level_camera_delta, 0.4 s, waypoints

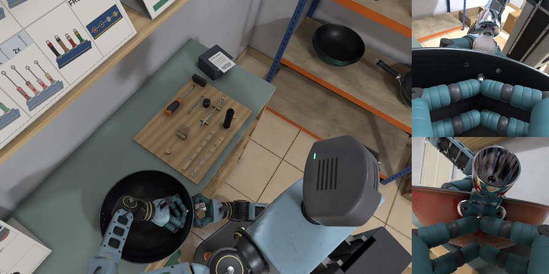R 24 1038 245, -94 -32 -12, -8 -15 99, 0, tips 19 -8 109, 19 7 109, -19 6 110, -19 -7 114. L 19 1039 237, 84 54 8, 21 -18 -96, 0, tips 19 7 109, 19 -7 109, -19 -6 107, -19 6 108. Base. Camera 1090, 8 88 46, 100 -9 0

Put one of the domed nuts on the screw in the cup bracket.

R499500500500500500500t500504497i500495496m500498499r500502499 L502500509542517505500t500498499i500502499m500502499r500498498 B500500500
